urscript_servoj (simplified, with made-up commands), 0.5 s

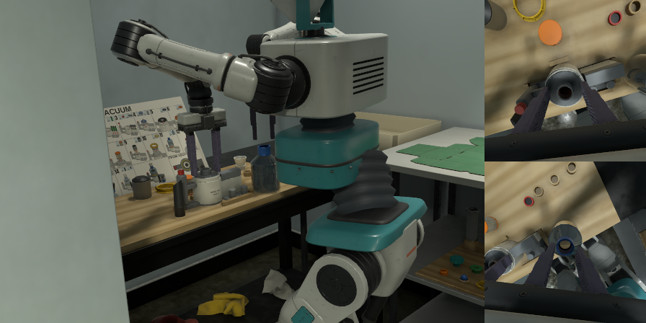R joints 113 35 -99 129 -72 82 -37, 309 -103 186, 0 0 -100, -79 -61 0, 40. L joints 112 23 -115 111 104 -68 58, 390 72 115, 0 0 -100, -38 -93 0, 60. Torso joints 295. Base. Camera -576 1148 512, 59 -76 -25, -80 -60 -6
right: servoj([1.9747, 0.6062, -1.7282, 2.2429, -1.2598, 1.4289, -0.6451])
right: rq_move(176)
left: servoj([1.9517, 0.4021, -2.0114, 1.9337, 1.8145, -1.1928, 1.0201])
left: rq_move(135)
set_torso([0.295])
set_base([0.000, 0.000, 0.0000])

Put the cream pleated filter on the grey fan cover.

right: servoj([1.9760, 0.6065, -1.7272, 2.2425, -1.2581, 1.4298, -0.6456])
left: servoj([1.9366, 0.3438, -1.9612, 1.7150, 1.8858, -1.2758, 0.8698])
